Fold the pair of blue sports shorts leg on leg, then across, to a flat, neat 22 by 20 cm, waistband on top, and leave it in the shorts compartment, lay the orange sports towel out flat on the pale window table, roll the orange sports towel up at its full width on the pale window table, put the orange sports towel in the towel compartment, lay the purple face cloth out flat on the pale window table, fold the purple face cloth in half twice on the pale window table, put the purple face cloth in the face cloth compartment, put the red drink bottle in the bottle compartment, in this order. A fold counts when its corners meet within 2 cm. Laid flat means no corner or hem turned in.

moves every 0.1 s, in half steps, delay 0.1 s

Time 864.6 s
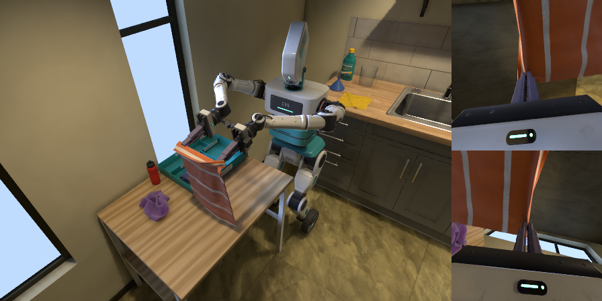C538 R444673481435521427486402484004e487660605 L481673448436521426514598516004e599667502

hold
hold
hold
hold
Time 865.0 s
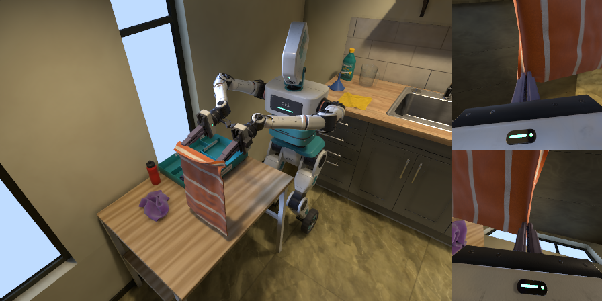C538 R444673481435521427486402484004e487660605 L481673448436521426514598516004e599667502

hold
hold
hold
hold
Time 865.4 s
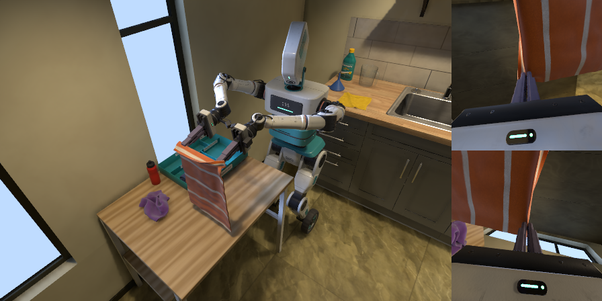C538 R444673481435521427486402484004e487660605 L481673448436521426514598516004e599667502

hold
hold
hold
hold
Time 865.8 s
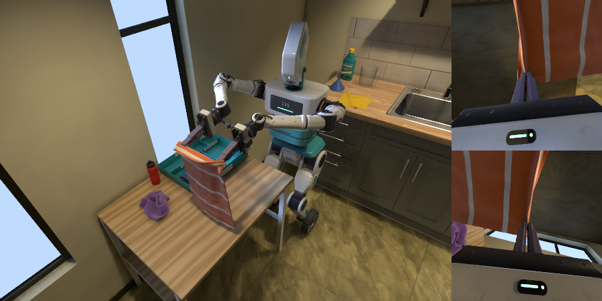C538 R444673481435521427486402484004e487660605 L481673448436521426514598516004e599667502

hold
hold
hold
hold
